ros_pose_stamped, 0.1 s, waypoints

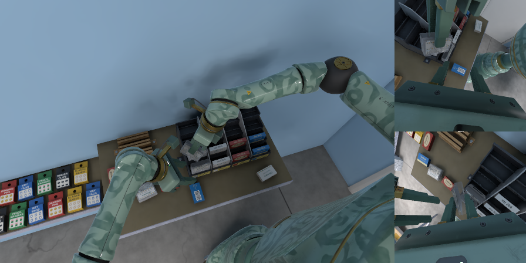R 464 90 160, 7 37 -92, 57 -77 -27, 21. L 403 153 163, -13 -61 -79, -99 4 13, 51. Base. Camera 183 276 869, 40 -28 -87, -53 -85 3
right_pose: {position: {x: 0.4642, y: 0.0895, z: 0.1604}, orientation: {x: -0.937, y: -0.289, z: -0.089, w: 0.172}}
right_gripper: {position: 0.0213}
left_pose: {position: {x: 0.4032, y: 0.1535, z: 0.1631}, orientation: {x: 0.668, y: -0.668, z: 0.177, w: 0.276}}
left_gripper: {position: 0.0513}
base: {forward: 0.0000, left: 0.0000, turn_left: 0.000}

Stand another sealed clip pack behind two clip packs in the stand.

right_pose: {position: {x: 0.4896, y: 0.0736, z: 0.1504}, orientation: {x: -0.871, y: -0.485, z: -0.047, w: 0.068}}
right_gripper: {position: 0.0175}
left_pose: {position: {x: 0.3894, y: 0.1503, z: 0.1331}, orientation: {x: 0.809, y: -0.541, z: 0.089, w: 0.213}}
base: {forward: 0.0001, left: 0.0004, turn_left: 0.000}
